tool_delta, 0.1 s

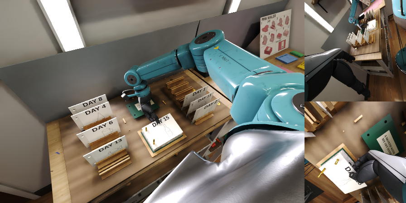R 21 519 355, 62 43 -65, -19 89 41, 4, tips 16 39 123, 22 59 125, 3 58 125. L -448 333 -78, 0 100 0, -31 0 -95, 96, tips 15 12 123, 21 -106 124, 4 -106 125. Base. Head -42 48. Camera 1388, 0 74 67, 100 0 0

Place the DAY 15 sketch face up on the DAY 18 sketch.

R499503501482502500505t500497500i500500500m499503499 L500500500
